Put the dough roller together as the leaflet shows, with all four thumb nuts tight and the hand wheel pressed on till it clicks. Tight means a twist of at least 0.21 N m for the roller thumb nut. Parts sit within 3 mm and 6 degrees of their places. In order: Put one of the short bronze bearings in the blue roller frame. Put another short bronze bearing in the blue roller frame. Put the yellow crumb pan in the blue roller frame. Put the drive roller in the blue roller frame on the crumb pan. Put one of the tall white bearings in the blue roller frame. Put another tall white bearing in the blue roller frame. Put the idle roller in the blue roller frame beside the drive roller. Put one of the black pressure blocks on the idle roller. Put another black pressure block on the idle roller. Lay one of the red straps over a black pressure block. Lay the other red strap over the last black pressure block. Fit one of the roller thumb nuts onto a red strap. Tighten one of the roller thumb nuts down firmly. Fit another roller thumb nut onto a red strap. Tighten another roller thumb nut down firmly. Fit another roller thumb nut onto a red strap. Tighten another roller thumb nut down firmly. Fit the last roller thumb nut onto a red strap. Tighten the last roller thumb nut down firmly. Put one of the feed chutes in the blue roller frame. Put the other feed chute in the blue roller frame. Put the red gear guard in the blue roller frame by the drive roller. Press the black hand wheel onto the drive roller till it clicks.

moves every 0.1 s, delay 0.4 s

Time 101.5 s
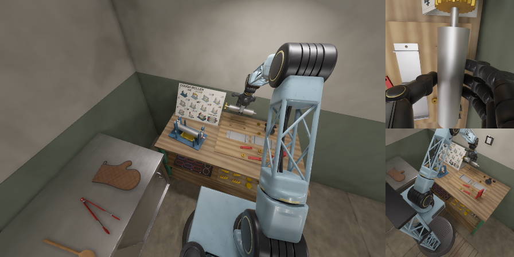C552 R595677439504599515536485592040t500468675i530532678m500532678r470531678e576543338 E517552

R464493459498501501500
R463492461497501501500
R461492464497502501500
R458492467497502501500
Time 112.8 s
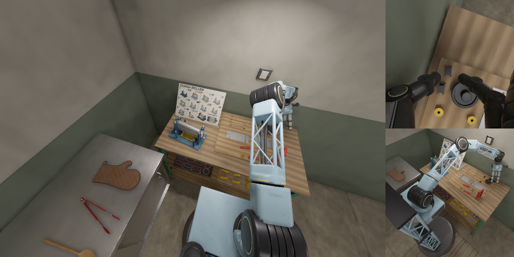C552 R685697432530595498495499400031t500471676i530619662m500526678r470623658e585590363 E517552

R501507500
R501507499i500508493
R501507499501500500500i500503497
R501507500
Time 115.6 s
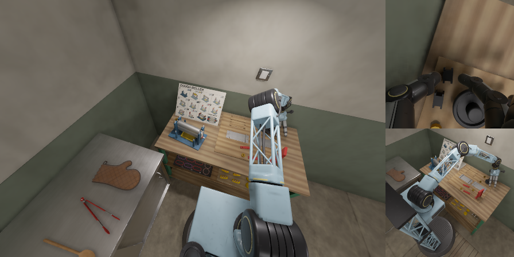C552 R684715432530595499495501400031t500471676i530625657m500526678r470623658e587599365 E517552

R501507500
R501506500
R501504500
hold
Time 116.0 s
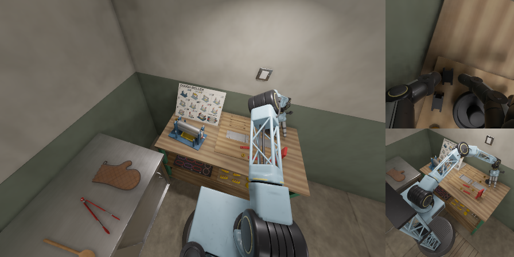C552 R684717432530595499495501400031t500471676i530625657m500526678r470623658e587601365 E517552

hold
Rt500504501m500497501
hold
Rt500505501
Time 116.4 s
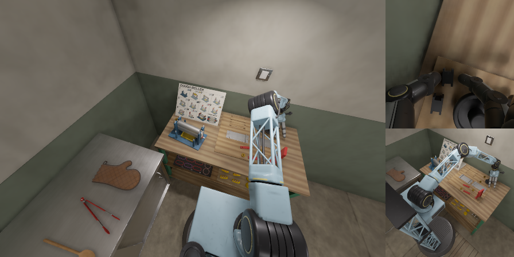C552 R684719432531595499495501400031t500471676i530625657m500526678r470623658e588602365 E517552

Rt500506500m500495500
Rt500507499m500495499
Rt500507499m500495499
Rt500508499m500494499
hold
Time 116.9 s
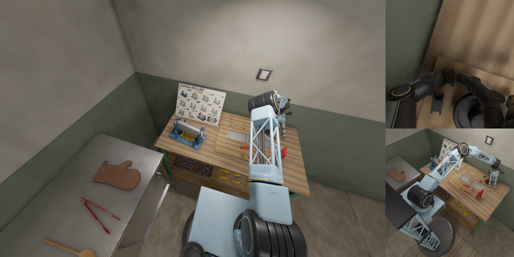C552 R684719432531595499495501400024t500475677i530625657m500523679r470623658e588602365 E517552

Rm500493498
hold
hold
R501499498500498500500
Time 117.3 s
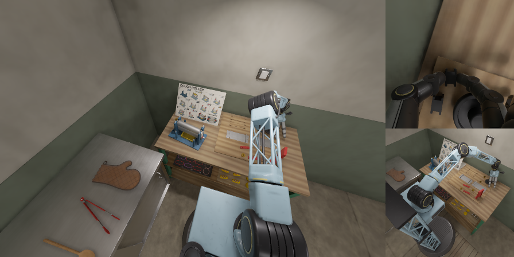C552 R684719432531595499495501400017t500481677i530625657m500521679r470623658e588602365 E517552

R501497496499493500500
R501497494499485500500
R501499492500478500500
R501500491500474500500
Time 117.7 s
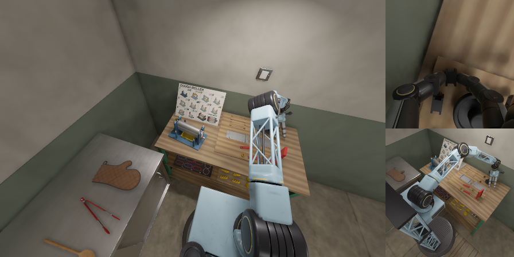C552 R684719432531595499495501400017t500481677i530625657m500522679r470623658e588602365 E517552

R501501491500475500500
R501504493500482500500
R501505495500490501500
R500506498500496501500
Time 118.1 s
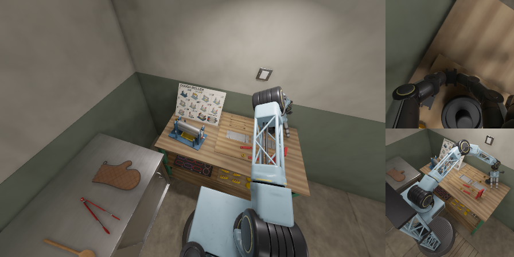C552 R684717430530595506520500402017t500481677i530625657m500522679r470623658e589595363 E517552

R501505499
hold
hold
Rt500504499m500494498
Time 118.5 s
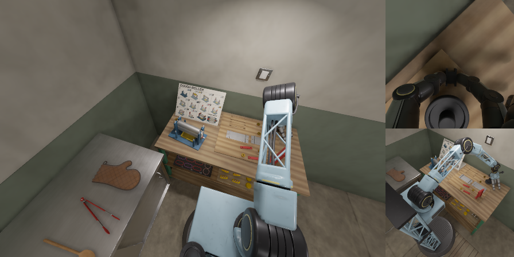C552 R684718427528595513543500410017t500481677i530625657m500522679r470623658e595586359 E517552

Rt500501500m500498500r500501500
R501502500t500499500m500501500
R501501500
R501498500t500499500m500501500r500500501
R502494500t500499500r500498502
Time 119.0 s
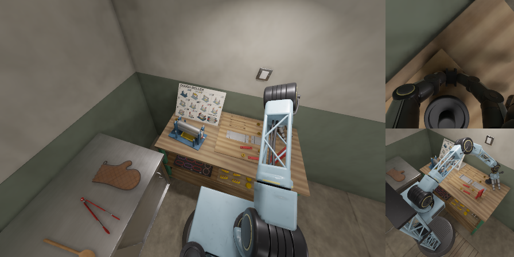C552 R684719427528595513543500410017t500481677i530625657m500522679r470623658e596586359 E517552

R502491500500499500500t500497500m500503500r500499501
R501492500t500492499m500505499r500501500
R501495500t500491499m500506499
R501498500m500503499r500503497
